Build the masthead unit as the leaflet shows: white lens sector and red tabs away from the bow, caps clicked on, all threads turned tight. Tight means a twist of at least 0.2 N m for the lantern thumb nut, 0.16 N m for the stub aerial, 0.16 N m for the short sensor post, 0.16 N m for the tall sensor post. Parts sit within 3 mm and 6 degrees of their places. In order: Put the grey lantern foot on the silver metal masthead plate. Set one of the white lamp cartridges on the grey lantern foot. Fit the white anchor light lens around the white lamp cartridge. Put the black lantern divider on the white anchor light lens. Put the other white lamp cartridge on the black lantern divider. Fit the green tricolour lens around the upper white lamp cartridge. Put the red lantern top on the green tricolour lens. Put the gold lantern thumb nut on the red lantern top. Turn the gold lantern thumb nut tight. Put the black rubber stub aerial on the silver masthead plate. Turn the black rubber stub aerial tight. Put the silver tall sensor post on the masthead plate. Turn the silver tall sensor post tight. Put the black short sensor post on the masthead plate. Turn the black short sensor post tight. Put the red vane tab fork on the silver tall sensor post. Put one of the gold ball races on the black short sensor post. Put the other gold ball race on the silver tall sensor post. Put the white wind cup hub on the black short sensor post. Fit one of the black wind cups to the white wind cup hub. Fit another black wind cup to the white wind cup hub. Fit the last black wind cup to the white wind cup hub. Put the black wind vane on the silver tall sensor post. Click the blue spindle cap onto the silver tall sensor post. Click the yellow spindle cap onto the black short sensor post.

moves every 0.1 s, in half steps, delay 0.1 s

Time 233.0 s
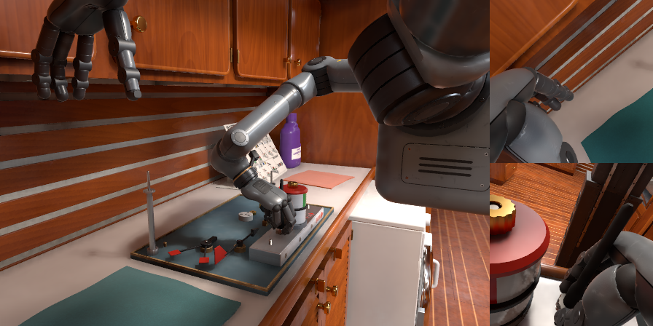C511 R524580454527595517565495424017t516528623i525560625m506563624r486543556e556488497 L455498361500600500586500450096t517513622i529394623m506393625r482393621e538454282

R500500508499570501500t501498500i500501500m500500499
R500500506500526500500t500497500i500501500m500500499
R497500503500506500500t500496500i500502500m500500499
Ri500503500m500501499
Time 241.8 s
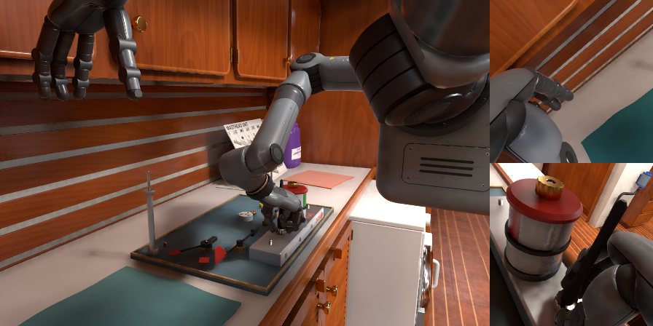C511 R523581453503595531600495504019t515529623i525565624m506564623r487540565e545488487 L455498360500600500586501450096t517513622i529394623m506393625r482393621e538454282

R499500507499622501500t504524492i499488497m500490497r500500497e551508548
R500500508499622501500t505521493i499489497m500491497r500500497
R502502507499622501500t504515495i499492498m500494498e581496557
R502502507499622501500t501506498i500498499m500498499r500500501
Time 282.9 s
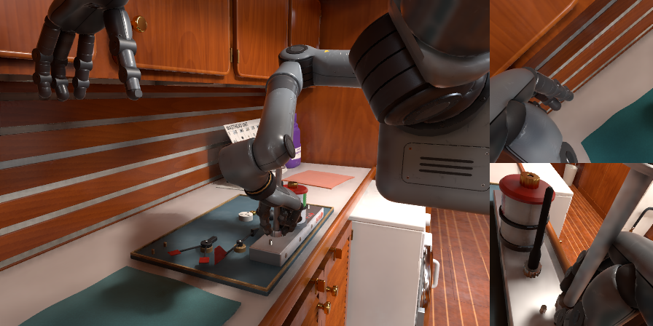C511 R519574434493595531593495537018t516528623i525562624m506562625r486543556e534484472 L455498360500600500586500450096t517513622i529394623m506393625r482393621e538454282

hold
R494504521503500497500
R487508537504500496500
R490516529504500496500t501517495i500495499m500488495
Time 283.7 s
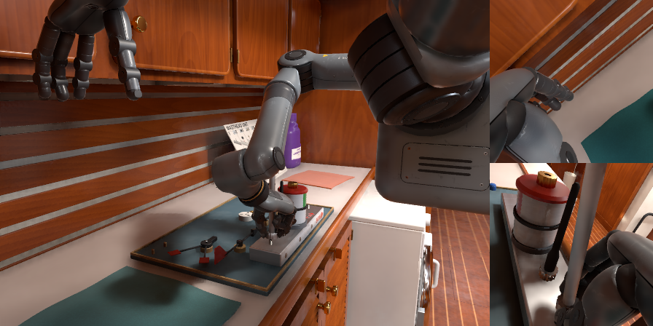C511 R517578440496594533593491536016t516528623i525559624m506563625r486543556e534487473 L455498361500600500586500450096t517513622i529394623m506393625r482393621e538454282

hold
hold
R500502500
R500504500
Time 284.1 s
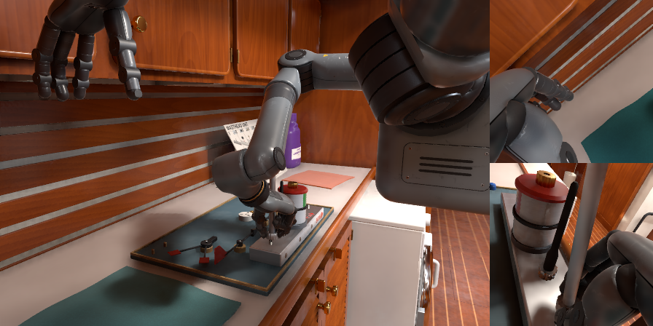C511 R517578440496594533593491536016t516528623i525559624m506563625r486543556e534487472 L455498361500600500586500450096t517513622i529394623m506393625r482393621e538454282

R500504500
R500502500
R500504500
R500500500
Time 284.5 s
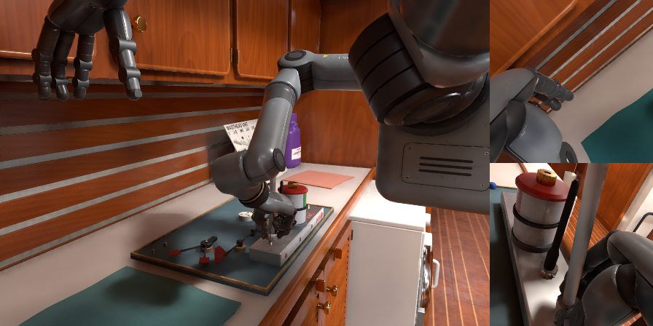C511 R517578440496594533593491536016t516528623i525559624m506563625r486543556e534487472 L455498361500600500586500450096t517513622i529394623m506393625r482393621e538454282

hold
hold
hold
hold
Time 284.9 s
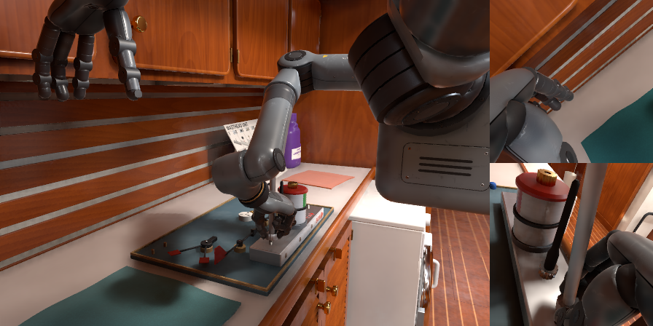C511 R517578440496594533593491536016t516528623i525559624m506563625r486543556e534487472 L455498361500600500586500450096t517513622i529394623m506393625r482393621e538454282

hold
R501484499
R504470493497500503500
R509476478496500504500
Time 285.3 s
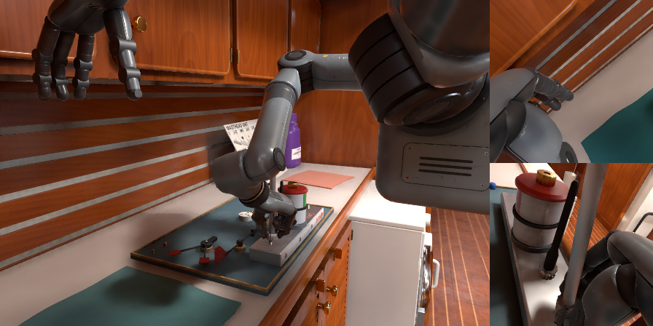C511 R517577439496594533593491536016t516528623i525559624m506563625r486543556e534486473 L455498361500600500586500450096t517513622i529394623m506393625r482393621e538454282

R514490467496500504500
R511496477
R503498491
hold
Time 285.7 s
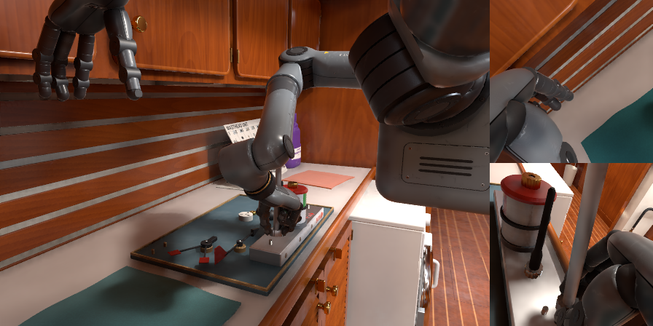C511 R519574434493595531593495537016t516528623i525559624m506563625r486543556e534485473 L455498361500600500586500450096t517513622i529394623m506393625r482393621e538454282

Ri500496499m500487494
R501500501501500499500
R497500509511500497500
R492502517521500495500e483490465
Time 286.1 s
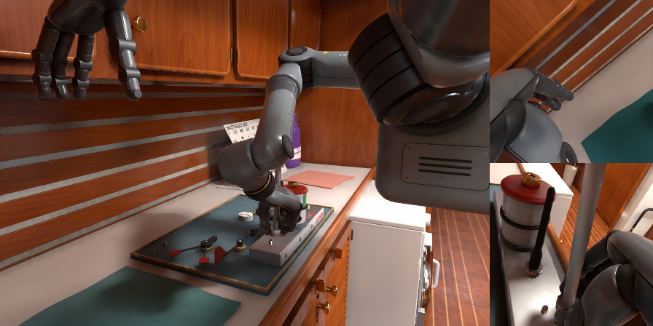C511 R519574434494595531593494537016t516528623i525559624m506563625r486543556e534485472 L455498361500600500586500450096t517513622i529394623m506393625r482393621e538454282

R489506520525500493500e475482444
R489510517525500493500e478484444
R493514510e484494458
R499518504e491496472
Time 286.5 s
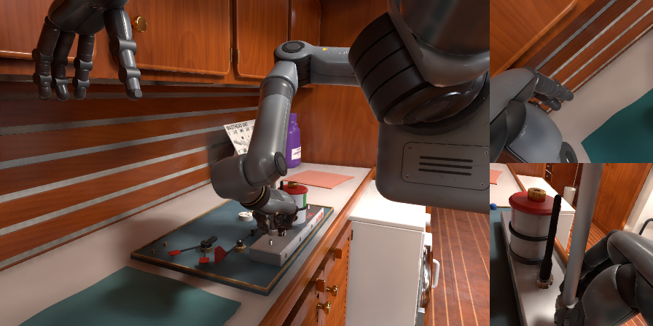C511 R517575439498589546592484535016t516529623i525559624m506562625r486543556e530483463 L455498361500600500586500450096t517513622i529394623m506393625r482393621e538454282

R500512503500498500500e495502487
R501504501e498502496
R500500500500500500500
hold
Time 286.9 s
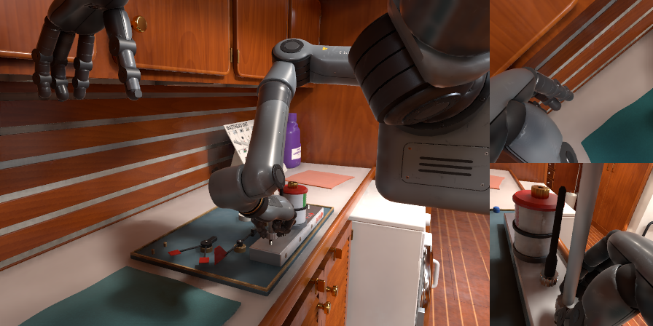C511 R517578439498588548592483535016t516529623i525559624m506562625r486543556e529482459 L455498361500600500586500450096t517513622i529394623m506393625r482393621e538454282

hold
R501502499
R501504501
R501504501
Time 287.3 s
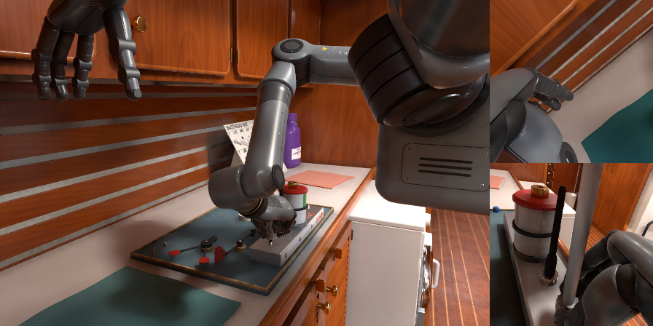C511 R517578439498588548592483535016t516529623i525559624m506562625r486543556e529483459 L455498360500600500586500450096t517513622i529394623m506393625r482393621e538454282

R500504500
hold
R500500500
hold
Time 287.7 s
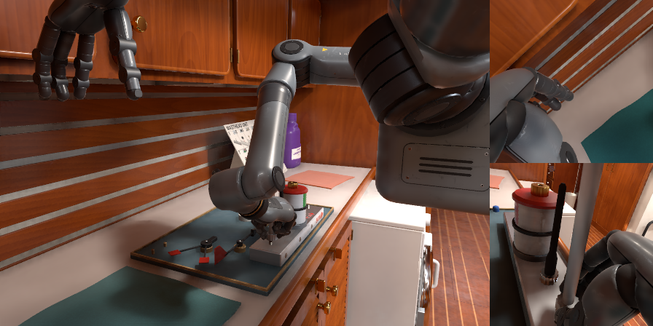C511 R517578439498588548592483535015t516529623i525560624m506562625r486543556e529483459 L455498361500600500586500450096t517513622i529394623m506393625r482393621e538454282

R500500500
hold
hold
hold
R501482499492500503500
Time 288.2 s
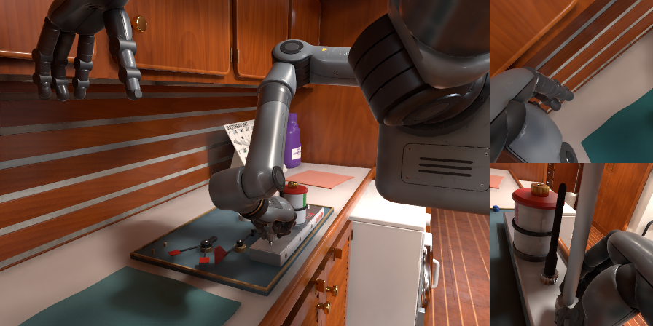C511 R517578439498588548592483535016t516529623i525559624m506562625r486543556e529483459 L455498361500600500586500450096t517513622i529394623m506393625r482393621e538454282

R504468496480500506500
R509474484475500507500
R516488471475500506500
R513496477483500503500
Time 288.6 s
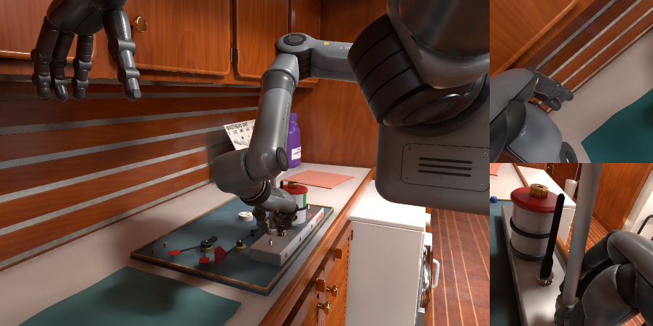C511 R517574437495592538593490537016t516529623i525559624m506562625r486543556e532478465 L455498361500600500586500450096t517513622i529394623m506393625r482393621e538454282

hold
hold
hold
R495500509511500497500
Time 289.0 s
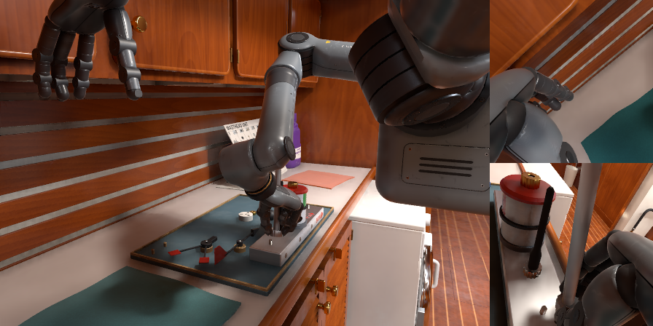C511 R519574434493595531593495537016t516529623i525559624m506562625r486543556e533477468 L455498360500600500586500450096t517513622i529394623m506393625r482393621e538454282

R491500516524500495500
R488504516530500495500
R488510513527500495500e482516455
R492516509517500497500
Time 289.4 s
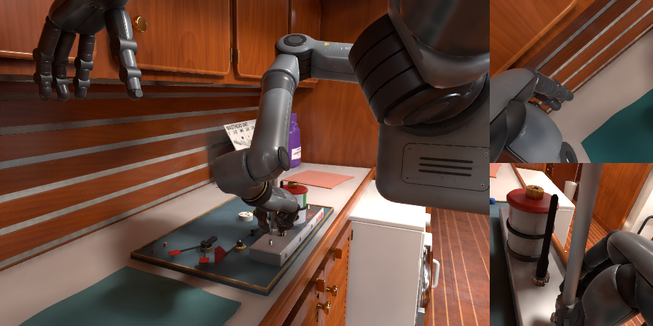C511 R517574437496590543592487536016t516529623i525559624m506562625r486543556e530480462 L456498361499600500586500450096t517513622i529394623m506393625r482393621e538454282

R499520504
R501514501
hold
hold
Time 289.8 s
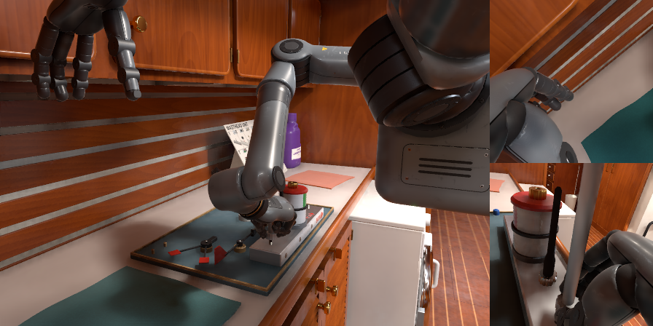C511 R516577439498587550592482535016t516529623i525559624m506562625r486543556e528483458 L455498360500600500586500450096t517513622i529394623m506393625r482393621e538454282

R500500500
hold
R500502500
hold
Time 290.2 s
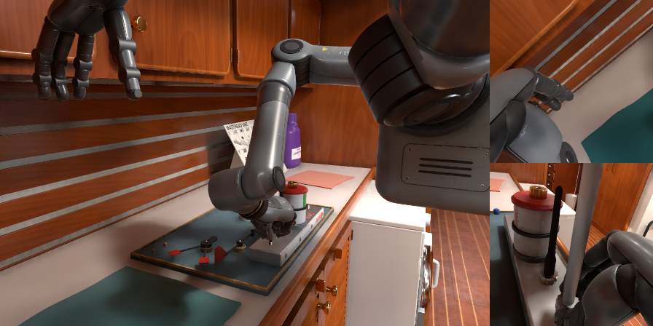C511 R516578439498587550592482535016t516529623i525559624m506562625r486543556e528483458 L455498360500600500586500450096t517513622i529394623m506393625r482393621e538454282

R501504501
R500504500
R500504500
R501504499
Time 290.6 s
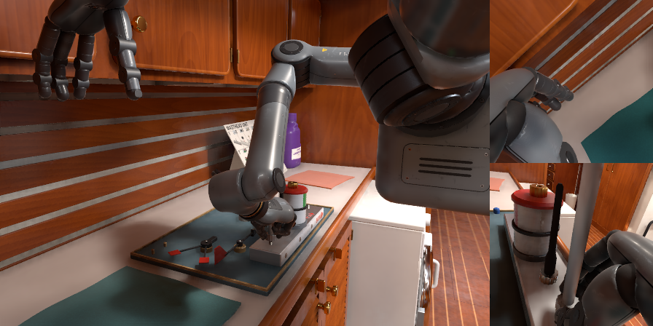C511 R516578439498587550592483535016t516529623i525559624m506562625r486543556e528484458 L455498361500600500586500450096t517513622i529394623m506393625r482393621e538454282

R501504499
R500498500
hold
hold
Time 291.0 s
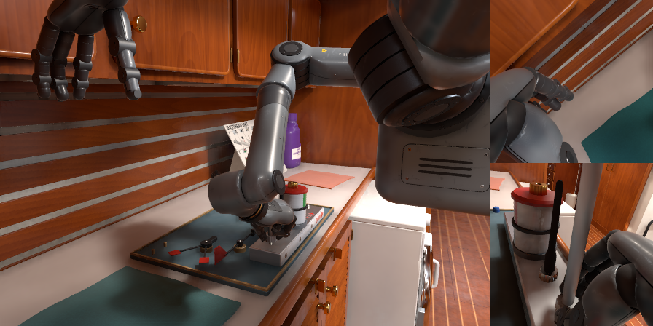C511 R516579439498587550592482535016t516529623i525559624m506562625r486543556e528484458 L455498361500600500586500450096t517513622i529394623m506393625r482393621e538454282

hold
hold
hold
R503484500489500503500
R504470498479500505500
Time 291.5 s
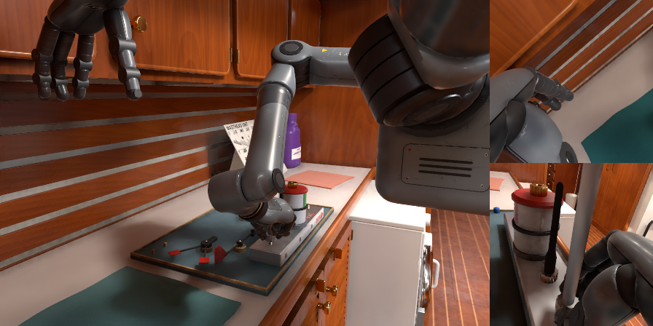C511 R516579439498587550592483535016t516529623i525559624m506562625r486543556e528484458 L455498361500600500586500450096t517513622i529394623m506393625r482393621e538454282

R511472488473500505500t500516495m500487493
R518486475473502505500
R512496478482502505500
hold
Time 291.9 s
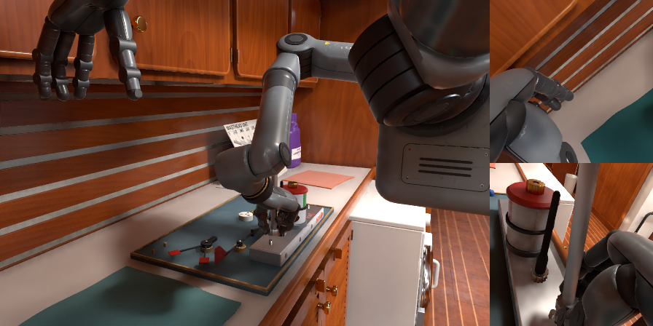C511 R518574435494594534593493537016t516529623i525559624m506562624r486543556e532478466 L455498361500600500586500450096t517513622i529394623m506393625r482393621e538454282

hold
R499498501
R500498503501500499500
R497500509513500498500
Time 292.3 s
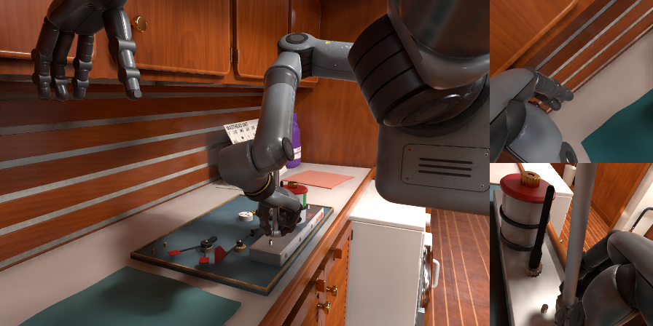C511 R518574434493595531593495536016t516528623i525559624m506562624r486543556e533478467 L455498360500600500586500450096t517513622i529394623m506393625r482393621e538454282

R492502514523500496500
R488504516528500496500
R488508516528500496500e482514455
R493514510518498498500
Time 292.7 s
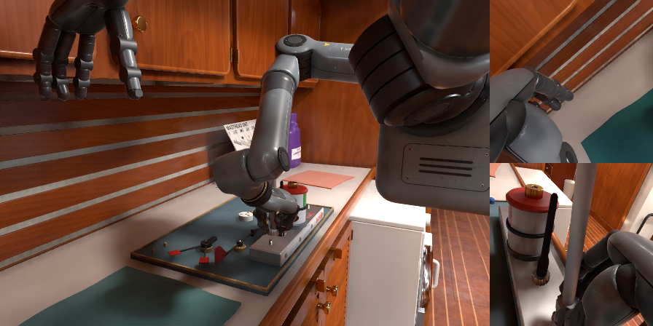C511 R517574437496590544593488535016t516528623i525559624m506562624r486543556e530480462 L455498361499600500586500450096t517513622i529394623m506393625r482393621e538454282

R499518507
R502514504
hold
hold
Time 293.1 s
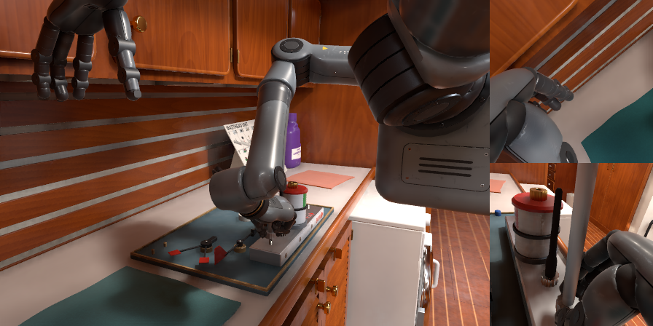C511 R516577439496586551592484535016t516528623i525559624m506562624r486543556e528483458 L455498360500600500586500450096t517513622i529394623m506393625r482393621e538454282

hold
hold
hold
hold
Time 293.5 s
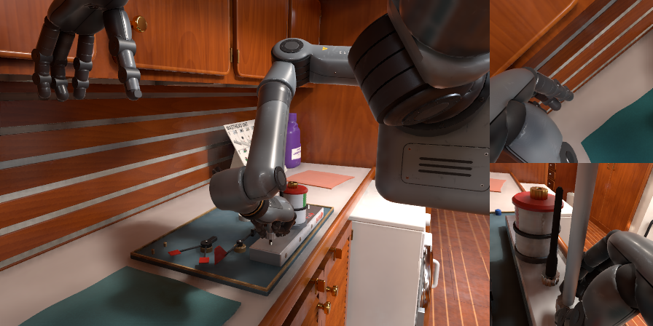C511 R516577439496586551592484535016t516528623i525559624m506562624r486543556e528483458 L455498360500600500586500450096t517513622i529394623m506393625r482393621e538454282

R501502501
R501504499
R501504499t502517496i500497499
R500504500
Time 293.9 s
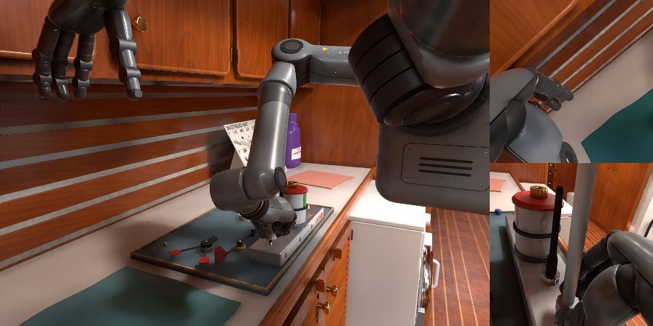C511 R516578439496586551592484535016t516528623i525559624m506562624r486543556e528483458 L455498361500600500586500450096t517513622i529394623m506393625r482393621e538454282

R500504500
R500504500
R500500500
hold
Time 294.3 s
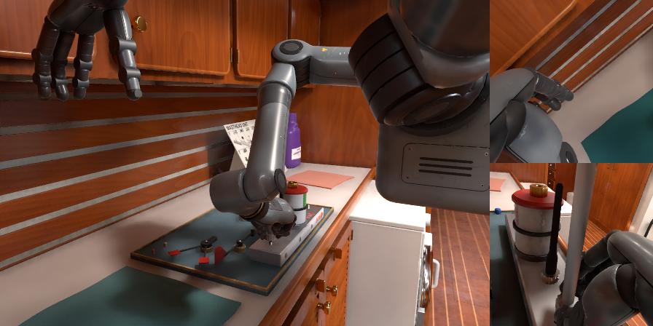C511 R516578439496586551592484535016t517529624i525560624m506562624r486543556e528483458 L455498361500600500586500450096t517513622i529394623m506393625r482393621e538454282

hold
hold
hold
hold
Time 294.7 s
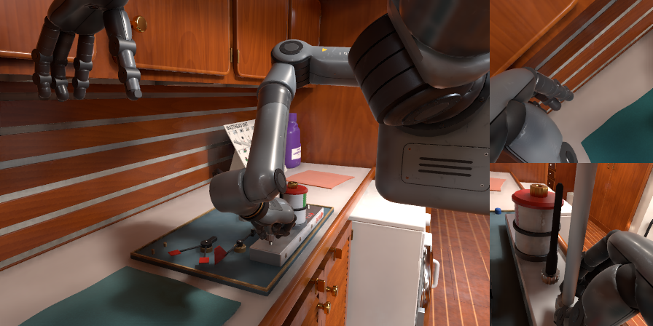C511 R516578439496586551592484535016t517529624i525560624m506562624r486543556e528483458 L455498361500600500586500450096t517513622i529394623m506393625r482393621e538454282

R501490501494500500500
R503480500487500502500
R505476494482500502500
R509478487479500502500t500517495
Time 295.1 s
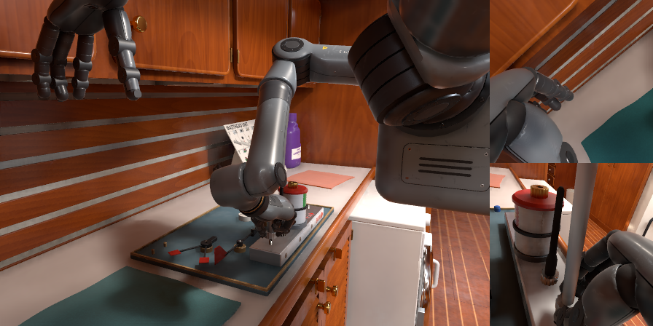C511 R516577439495588547592486535016t517529624i525560624m506562624r486543556e529481461 L455498360500600500586500450096t517513622i529394623m506393625r482393621e538454282

R512486481477500504500
R512494481480500501500
R508498488489500500500
hold
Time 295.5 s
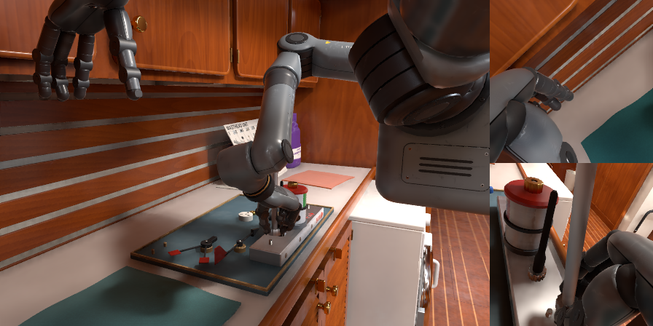C511 R518574435494594533593493537016t516529624i525560624m506562624r486543556e533478467 L455498361500600500586500450096t517513622i529394623m506393625r482393621e538454282

hold
R500500500
R500500500501500499500
R496500507513500498500
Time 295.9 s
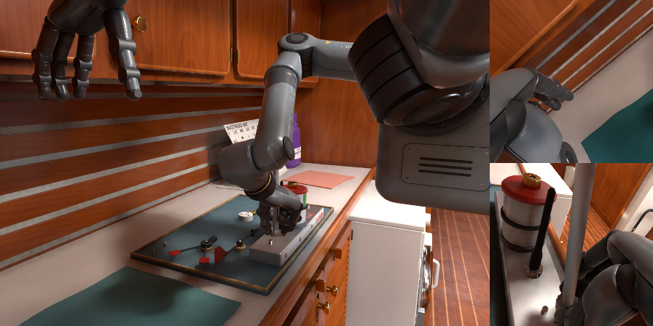C511 R519574434493595531593494537016t516529624i525560624m506562624r486543556e533478468 L455498361500600500586500450096t517513622i529394623m506393625r482393621e538454282

R493502513523500499500
R489504515528500499500
R491508513527500498500e482514455
R495516509518500498500
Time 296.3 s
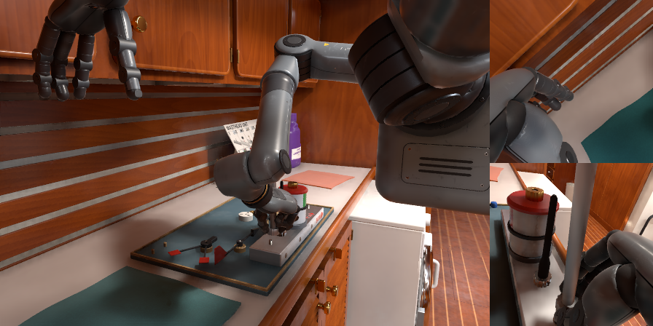C511 R517574438495589546593487536016t516529624i525560624m506562624r486543556e530480462 L455498361500600500586500450096t517513622i529394623m506393625r482393621e538454282

R499520504
R501516501
hold
hold
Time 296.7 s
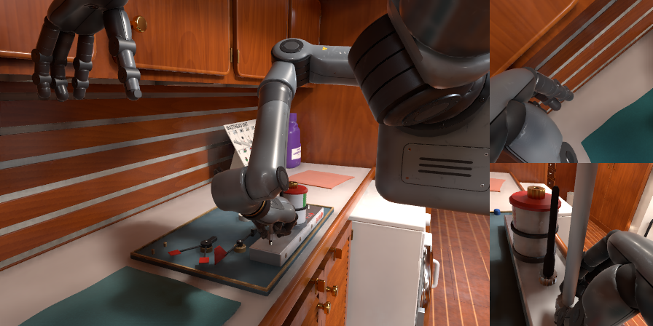C511 R517578439496586551592484535016t516529624i525560624m506562624r486543556e528483458 L455498361500600500586500450096t517513622i529394623m506393625r482393621e538454282

hold
hold
R500500500
R500502500
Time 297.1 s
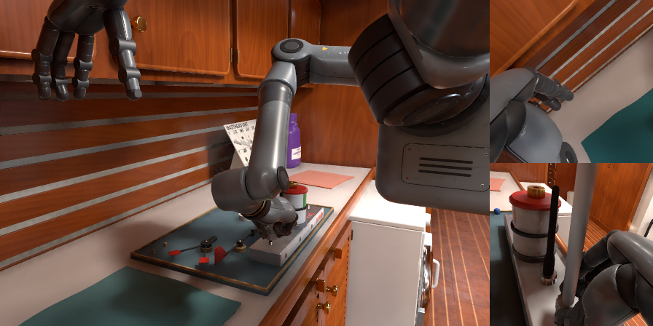C511 R517578439495586551592484535016t516529624i525560624m506562624r486543556e528483458 L455498360500600500586500450096t517513622i529394623m506393625r482393621e538454282

R501504501
R501504501
R500504500
R500504500
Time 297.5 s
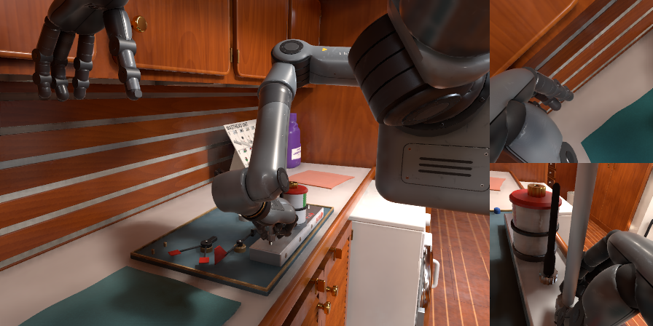C511 R517578439495586551592484535016t516529624i525560624m506562624r486543556e528483458 L455498361500600500586500450096t517513622i529394623m506393625r482393621e538454282

R500500500
hold
hold
hold
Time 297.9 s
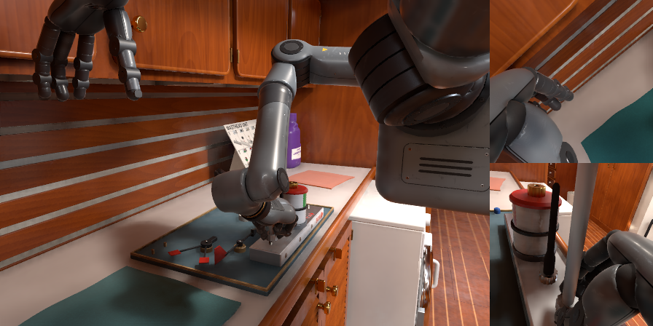C511 R517578439495586551592484535016t516529624i525560624m506562624r486543556e528483458 L455498361500600500586500450096t517513622i529394623m506393625r482393621e538454282

hold
hold
R500490500494500500500
R500482500487500502500
R504476496482500502500
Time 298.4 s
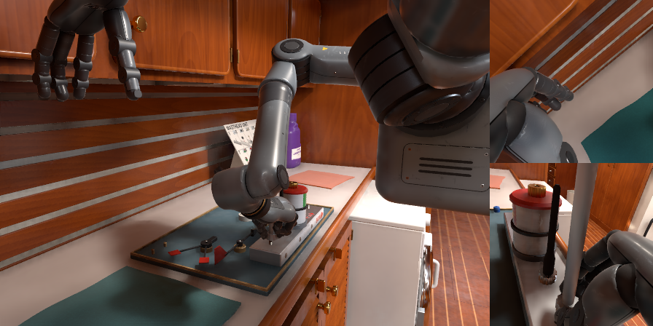C511 R517577438495588548592486535016t516529624i525560624m506562624r486543556e529483459 L455498360500600500586500450096t517513622i529394623m506393625r482393621e538454282

R508478488477502501500
R509486484477502501500
R509494481482500502500
R505498489490500502500
